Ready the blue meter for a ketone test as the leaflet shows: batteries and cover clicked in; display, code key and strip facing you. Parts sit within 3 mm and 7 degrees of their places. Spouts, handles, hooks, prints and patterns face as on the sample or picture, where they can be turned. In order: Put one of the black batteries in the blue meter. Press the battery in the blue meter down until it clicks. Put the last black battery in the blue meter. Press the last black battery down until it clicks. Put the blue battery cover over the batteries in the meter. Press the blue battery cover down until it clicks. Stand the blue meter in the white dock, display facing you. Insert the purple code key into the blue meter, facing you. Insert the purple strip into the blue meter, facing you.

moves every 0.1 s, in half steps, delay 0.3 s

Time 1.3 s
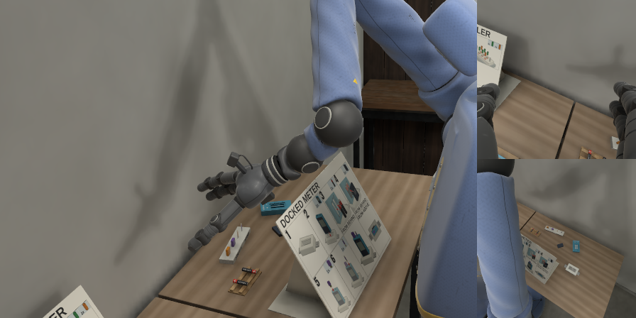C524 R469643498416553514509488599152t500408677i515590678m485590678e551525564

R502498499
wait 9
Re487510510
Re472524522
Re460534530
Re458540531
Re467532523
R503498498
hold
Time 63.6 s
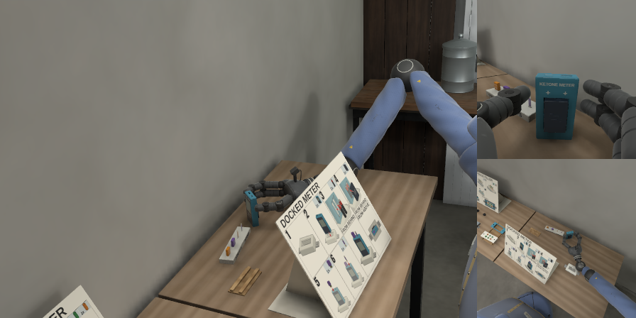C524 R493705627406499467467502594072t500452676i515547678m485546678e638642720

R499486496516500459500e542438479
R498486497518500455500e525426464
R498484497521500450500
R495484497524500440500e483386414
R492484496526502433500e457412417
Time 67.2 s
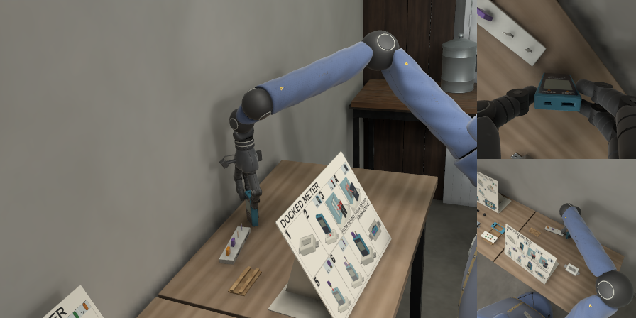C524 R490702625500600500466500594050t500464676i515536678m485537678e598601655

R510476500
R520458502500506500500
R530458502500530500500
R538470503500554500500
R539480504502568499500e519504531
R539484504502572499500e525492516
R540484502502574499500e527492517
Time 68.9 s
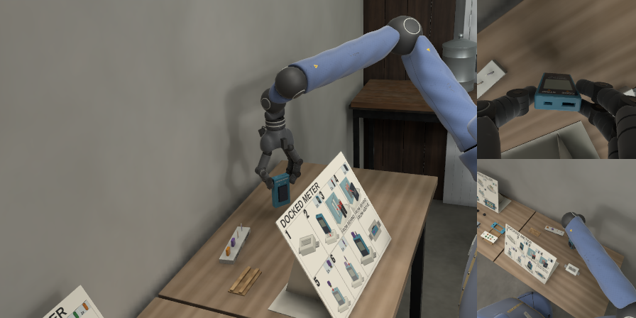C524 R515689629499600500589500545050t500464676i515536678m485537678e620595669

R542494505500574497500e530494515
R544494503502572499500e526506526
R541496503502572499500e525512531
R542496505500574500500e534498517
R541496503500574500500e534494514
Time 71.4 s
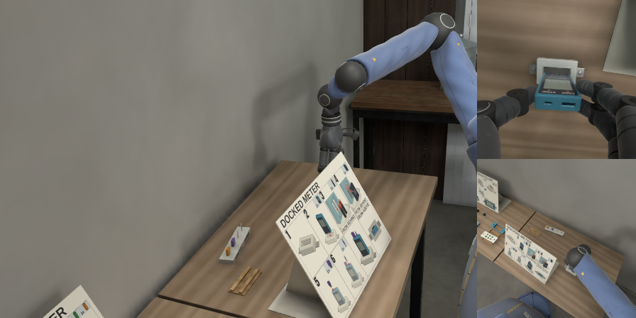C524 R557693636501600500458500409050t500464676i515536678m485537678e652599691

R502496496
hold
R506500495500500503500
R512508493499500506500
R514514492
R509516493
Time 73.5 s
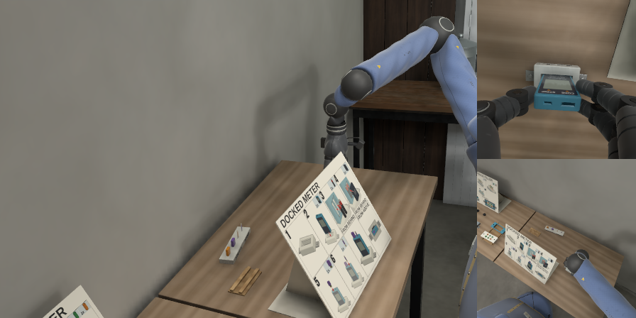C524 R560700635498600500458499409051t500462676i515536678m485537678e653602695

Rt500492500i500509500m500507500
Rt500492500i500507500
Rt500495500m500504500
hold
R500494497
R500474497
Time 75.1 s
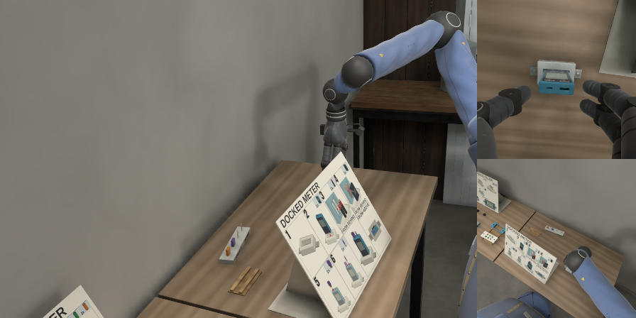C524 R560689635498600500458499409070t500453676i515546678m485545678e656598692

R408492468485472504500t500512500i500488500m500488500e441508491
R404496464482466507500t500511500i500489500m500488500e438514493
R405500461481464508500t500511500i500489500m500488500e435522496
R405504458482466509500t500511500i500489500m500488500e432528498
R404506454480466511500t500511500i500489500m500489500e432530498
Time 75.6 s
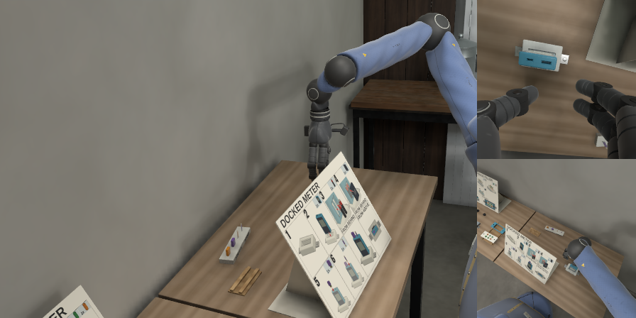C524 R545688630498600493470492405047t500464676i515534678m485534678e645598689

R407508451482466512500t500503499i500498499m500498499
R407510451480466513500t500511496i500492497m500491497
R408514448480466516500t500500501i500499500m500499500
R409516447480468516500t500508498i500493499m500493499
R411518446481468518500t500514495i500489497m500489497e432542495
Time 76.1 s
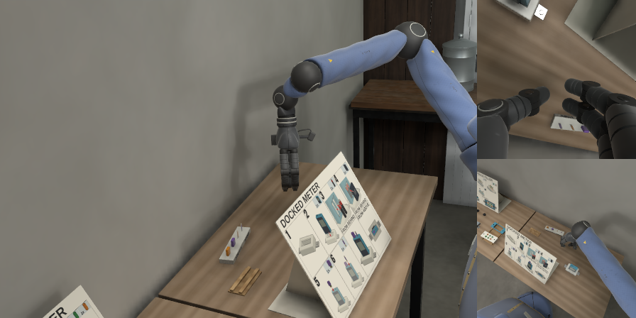C524 R519689619496597475503475403017t500480676i515520678m485519678e627603685

R412522445481468518500t500499501i500502501m500501501e434544494
R415528442481468521500t500504499i500497499m500497499e433554497
R418534443481470521500t500490504i500505503m500507503
R425538442482472522500
R435540444483476521500i500503502
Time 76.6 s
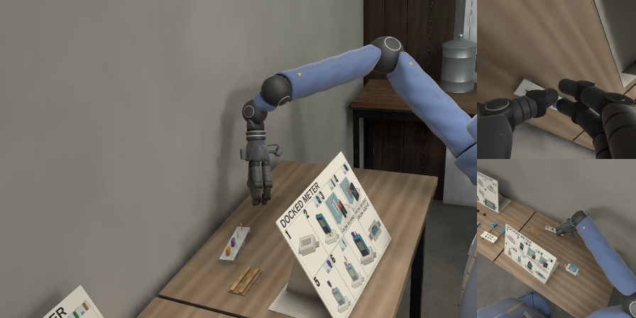C524 R494694605495590458536462415000t500492672i515511675m485510675e607613682

R453538451487484516500
R470532463493492508500
R487516477
hold
R502498499500500503500
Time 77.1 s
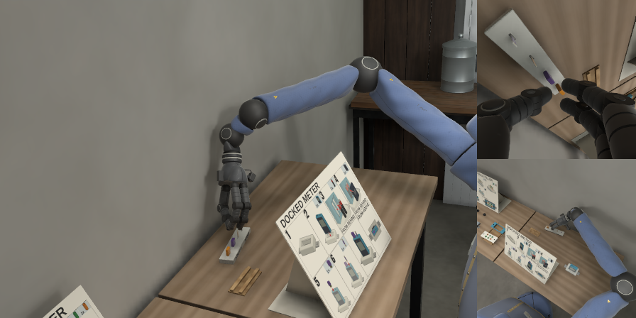C524 R475704590493583444560459432011t500482676i515516678m485516678e591627680

R503498500
R502500499
R503508498
R504520499498502501500
R504522499
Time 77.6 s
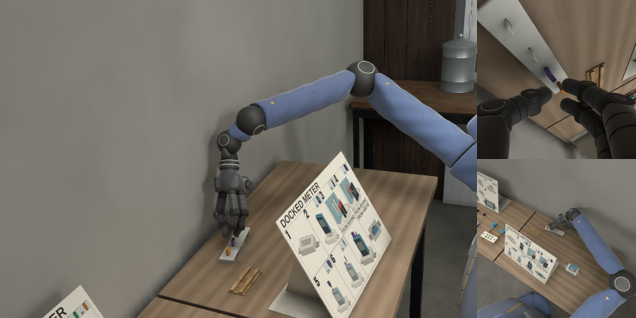C524 R473707588493582443562459433012t500482676i515516678m485516678e589629679

R503518500
R502516496e494506499
R502514496
R502506496
hold
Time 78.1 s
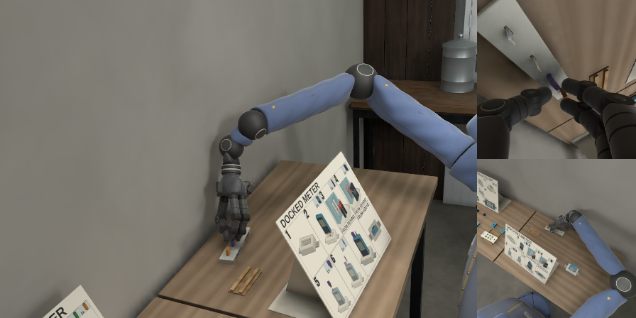C524 R474711588491581442562459433012t500482676i515516678m485516678e589632682

hold
Rt500504501i500495500m500495500
hold
Ri500495500m500494500
Rt500505500i500495500m500494500
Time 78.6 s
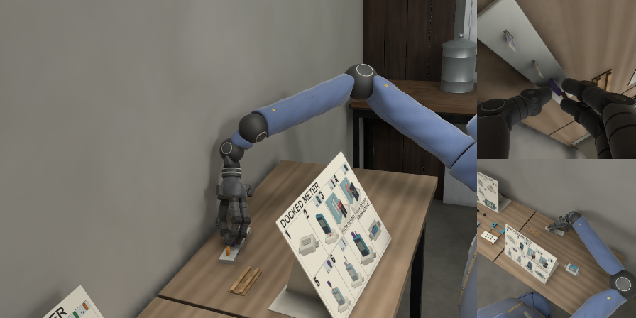C524 R474713588492581442562459433011t500482676i515516678m485516678e589632682

Rt500506500i500495500m500494500
Rt500502499i500499499m500499499
Rt500505497i500495497m500497498
Rt500510494i500491495m500494496
Rt500513493i500488495m500491496
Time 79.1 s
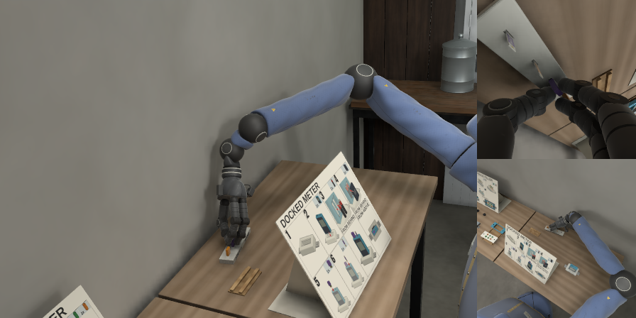C524 R474713588492581442562459433000t500488677i515511679m485508678e589632682

hold
Rt500511495i500488495
hold
R502492499
R502480499
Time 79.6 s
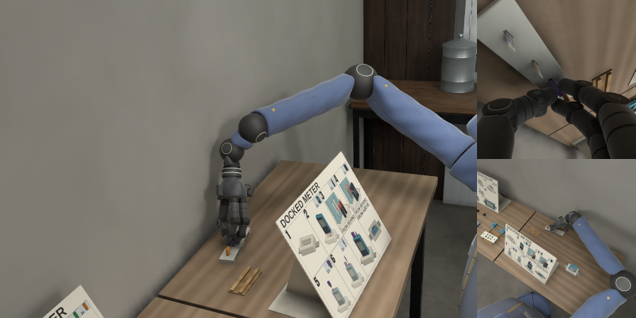C524 R474713588492581442562459433000t500490675i515511678m485503675e589632682

R500470497
R500470497
R500478497
R500488497
hold
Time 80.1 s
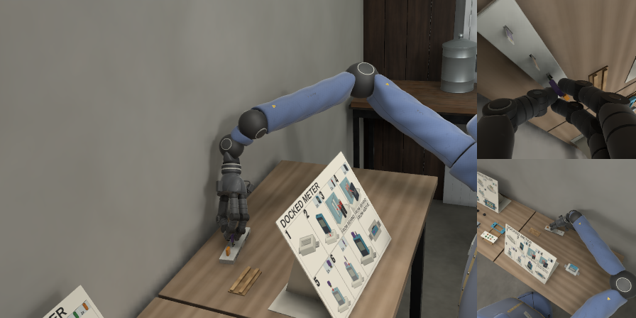C524 R474709588492581442562459433000t500490675i515511678m485503675e590631681

hold
R517480505
R535462515
R555448527499502498500
R567448536499504496500
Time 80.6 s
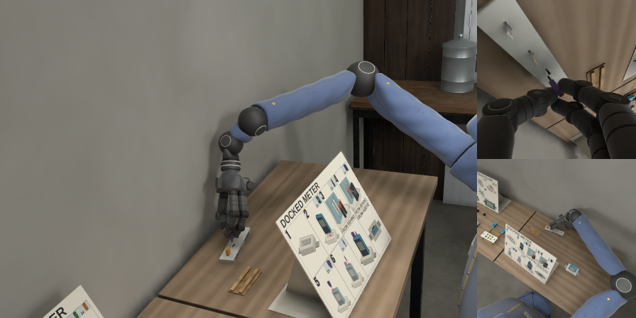C524 R474707588492581442562459433000t500490675i515511678m485503675e590630681

R575448540499504496500e571478543
R581454540499504496500
R585460542499504496500
R586466544499506496500
R589470544499504496500
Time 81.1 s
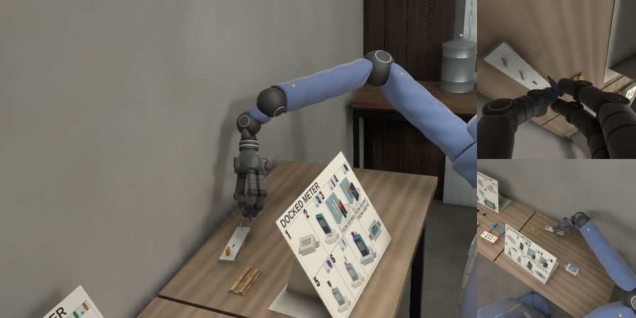C524 R491695597491581442559457432000t500490675i515511678m485503675e605625690

R590474546499504496500t500510496i500487494e585498545
R590476546499504496500
R590480546501504494500
R590484546501504494500
R590488546499504496500
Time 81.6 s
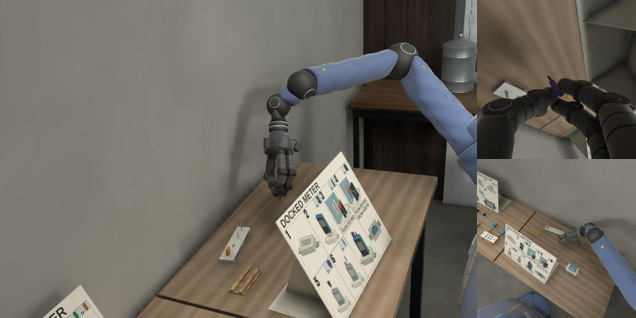C524 R514687610490580441554455429000t500490675i515511677m485503675e628624704

R592490547499504496500e590520538
R592494547499504496500e590520533
R588498542501504494500e586524531
R582504542501504494500e579530529
R565506533499502496500e563526521
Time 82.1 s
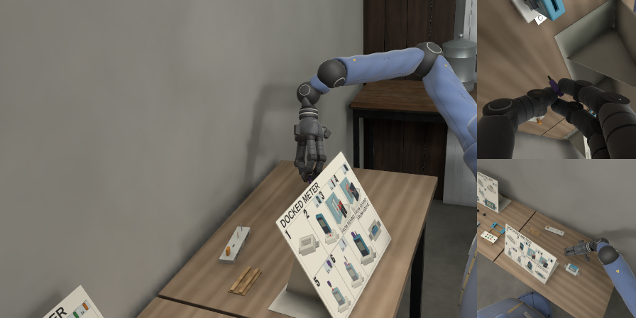C524 R538684623489580441550453427000t500490675i515511677m485503675e653628716

R549510522
R526506510
hold
hold
hold
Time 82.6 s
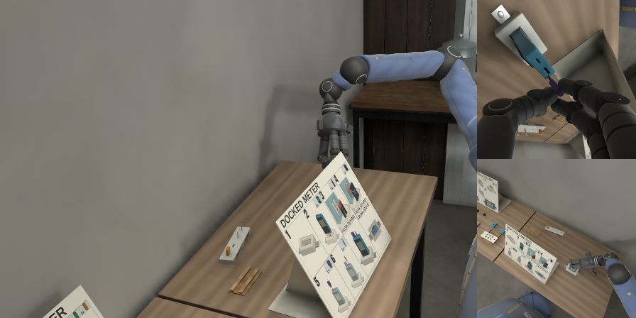C524 R556686632489580440546451426000t500490675i515511677m485503675e672635723

R503502500
R504508502502498499500
R503510500
R503510497
R503510497
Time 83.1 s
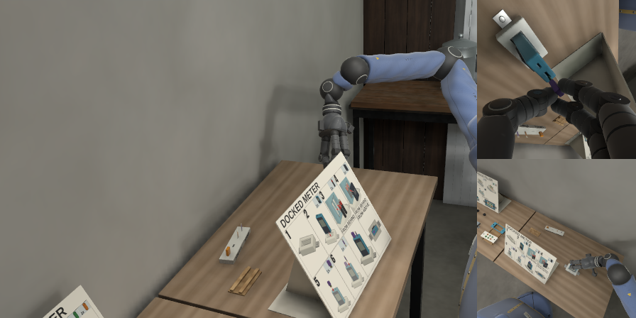C524 R557686633490580441546451426000t500490675i515511677m485503675e673635723

R500508497
R500504497
hold
hold
R502504496
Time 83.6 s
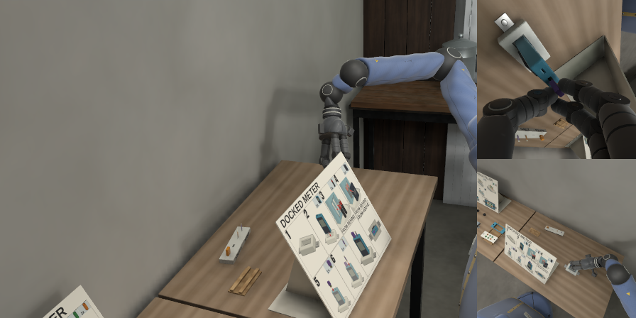C524 R557689633491580441547451426000t500491675i515511677m485503675e672636723

R502510496i500486494
R500512497
R500512497
R502508496
R502506496
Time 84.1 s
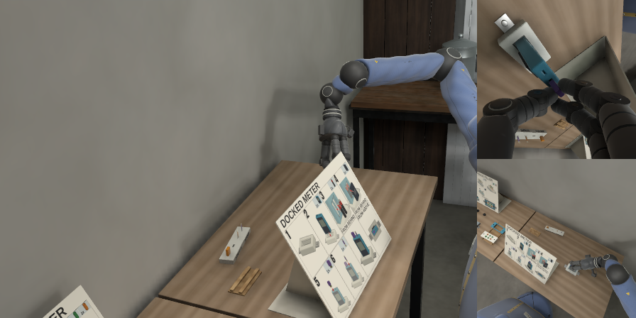C524 R557690633491580441547451426000t500491675i515511677m485503675e672636724

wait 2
Rt500506498i500488496m500497499
Rt500502500i500496499m500499500
Rt500499500i500501500m500501500
Rt500497500i500502500m500502500
Rt500496500i500502499m500503499
Rt500494501i500503500m500504500
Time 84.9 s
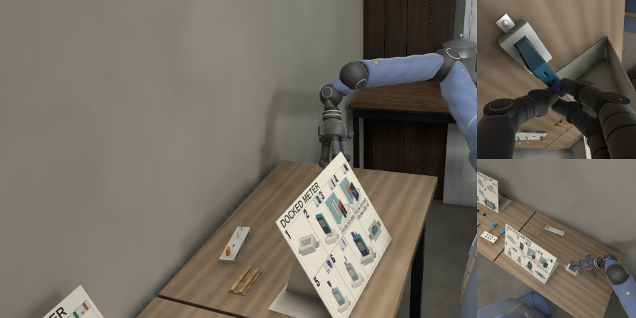C524 R557691633491580441547451426000t500492675i515512678m485503676e672637724

Rt500493501i500502499
Rt500492502i500502499
Rt500491503i500501500
Rt500491504i500499500
R503498498t500490504
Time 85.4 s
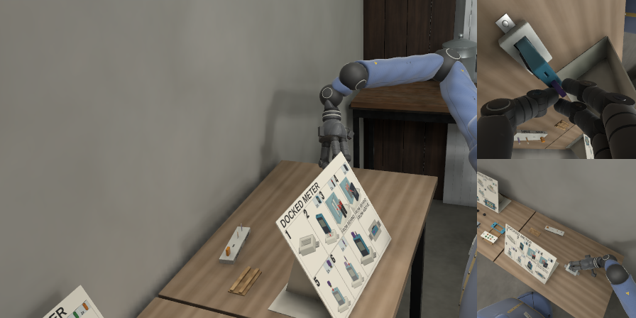C524 R557691633491580441547451426000t500491673i515517678m485508676e672637724

R500478497t500489504
R493460495t500489504e500480490
R466458486t500496502m500503500
R436470474t500502500m500505501
R410490467502500499500i500500501m500506502
R398500466m500505502e407472467
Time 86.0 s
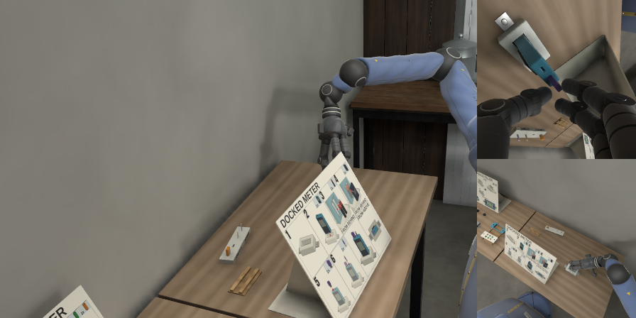C524 R556687633491580441547451426009t500481676i515516677m485509676e672635723

R394504464502502499500e404476464
R397506464m500502501e404484464
R397514464500502500500e404492464
R397518464500502500500m500501500
R397522464500502500500t500499500i500501500m500501500
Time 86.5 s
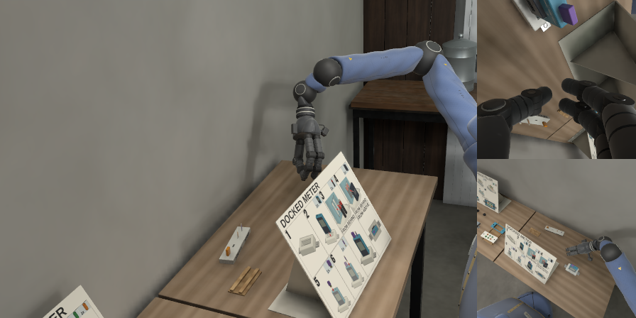C524 R533684626493581442546451426010t500482676i515516678m485515678e649626714

R398526466500502500500
R401532466500502500500
R404538467500502500500e411514453
R408546468
R419552473501502502500
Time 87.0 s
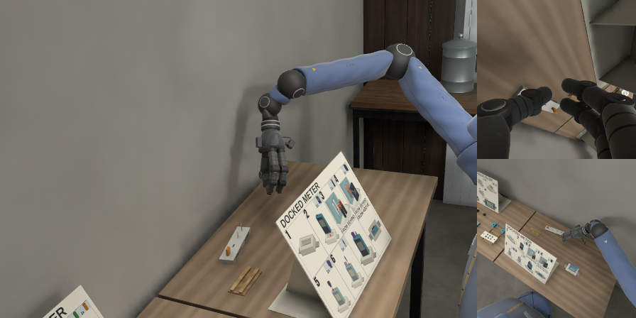C524 R505690617494581442544450426012t500482676i515516678m485516678e622624702

R440550479
R460542486501502502500
R484522493
hold
R502496499500502500500
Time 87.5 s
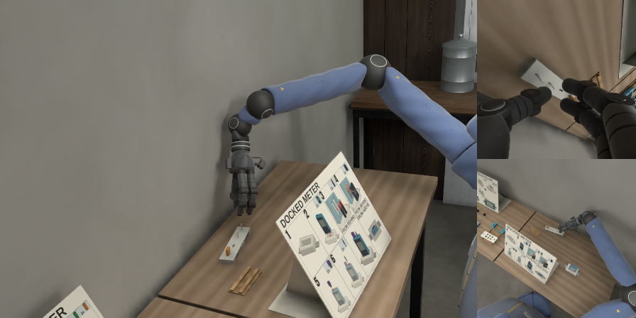C524 R482703609495581442543450425012t500482676i515517678m485516678e601629690

hold
R499502498
R500512497
R502522499
R502522499
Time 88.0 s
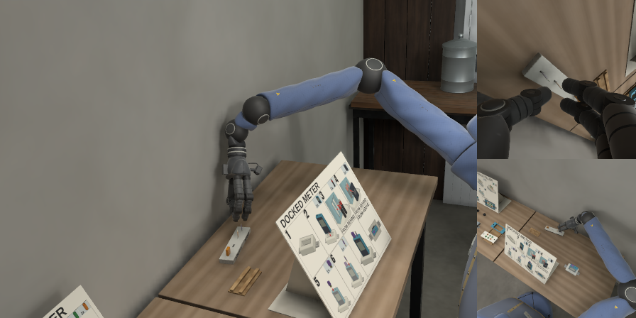C524 R480706608494581442543450425012t500482676i515517678m485516678e598630689

R500518497
R502514496
R500514497
R502508499
hold
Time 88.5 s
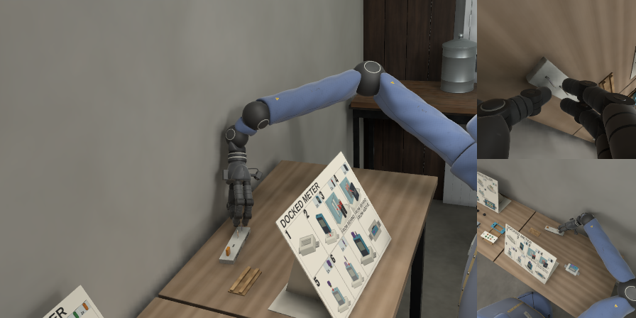C524 R479711609494581442543450425012t500482676i515517678m485516678e597633690

hold
hold
Rt500504501i500494500m500495500
hold
Rt500504500
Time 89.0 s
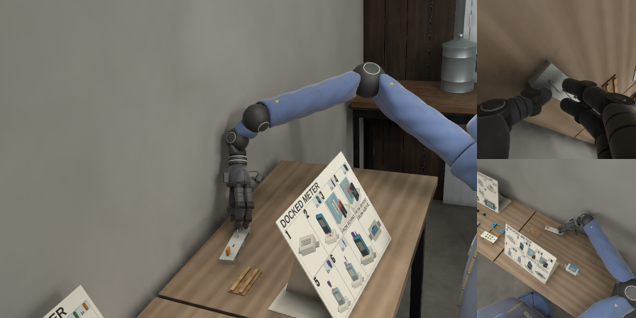C524 R480713609494581442543450425012t500482676i515517678m485516678e597634691

Rt500506500i500494500m500495500
Rt500506500i500495500m500495500
Rm500495500
R500492497t500503499i500496499m500497499
R500482497t500506497i500494497m500495498
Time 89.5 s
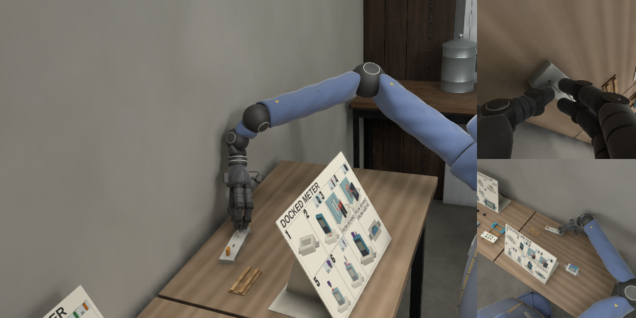C524 R480713609494581442543450425002t500487677i515511679m485511678e597634691

R500472497t500511495i500490496m500492497
R500470497t500511495i500490496m500492497
R500474497
R502484499m500493497
hold
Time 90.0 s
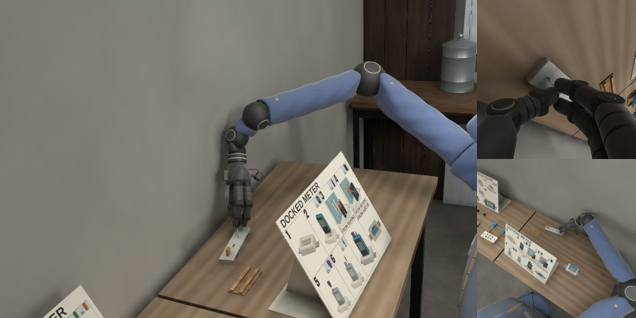C524 R479710609494581442543450425000t500493676i515506678m485506677e597633690

hold
hold
R517480502500502500500e516490507
R536460510
R559442519501504502500
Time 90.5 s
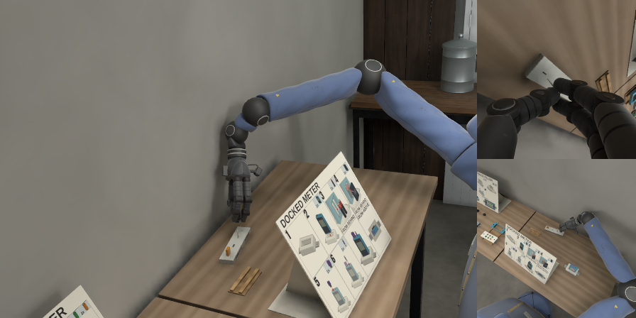C524 R479707609494581442543450425000t500493676i515505678m485505677e598632690

R574442525502504499500
R585446529502504499500
R589452528500504497500
R593458530500504497500e584488541
R595464532502504496500e588488540
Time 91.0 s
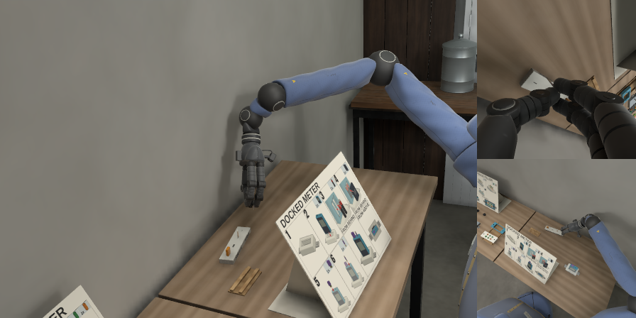C524 R493696614492582443540450423000t500493676i515505678m485505677e610626696

R597468532503504498500e590496538
R599472534502504499500e591504540
R599478534500504497500e592508539
R602482534500504497500
R600488532502504496500
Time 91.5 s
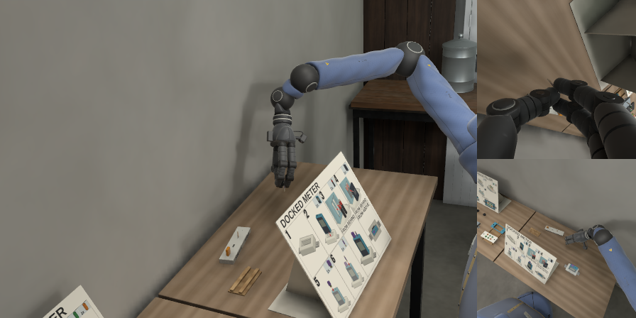C524 R518686623490582444536451421000t500493676i515505678m485505677e634624707

R602490534502504496500
R597496532e592524529
R592502532500502497500e587526525
R573506524500502497500
R554508516
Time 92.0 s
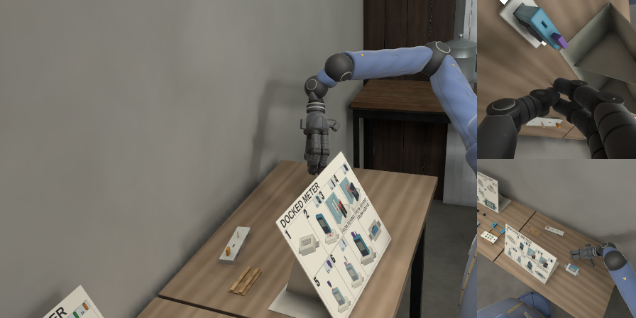C524 R545683633488583445532451419000t500493676i515505678m485505677e660628718

R529506507
hold
R500498497502500499500
hold
hold
